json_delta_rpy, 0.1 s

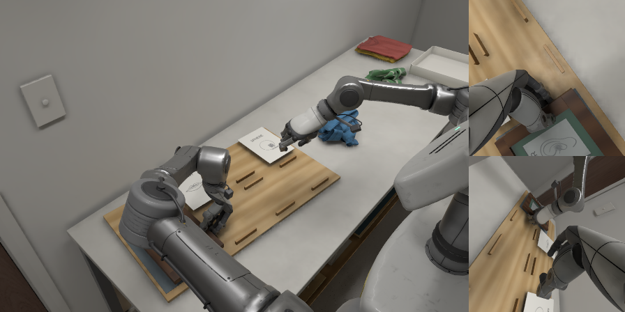R 560 -311 930, 39 -5 -92, 32 95 8, 24, tips 15 23 122, 17 79 123, 7 47 80, -11 44 71. L 603 14 785, 5 67 -74, 6 74 67, 21, tips 16 -33 133, 26 -70 137, 7 -70 138, -11 -70 133. Base. Camera 39 442 1677, 54 -53 -65, -71 -70 -2

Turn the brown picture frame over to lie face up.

{"left": {"position": {"x": 0.1, "y": -0.1, "z": 0.7}, "rotation": {"roll": -0.7, "pitch": -0.2, "yaw": 0.0}, "grip": 0.07, "thumb": {"thumb_x": -0.2, "thumb_y": 1.1, "thumb_z": 0.4}, "middle": {"middle_x": -0.5, "middle_y": -1.1, "middle_z": -0.4}}}
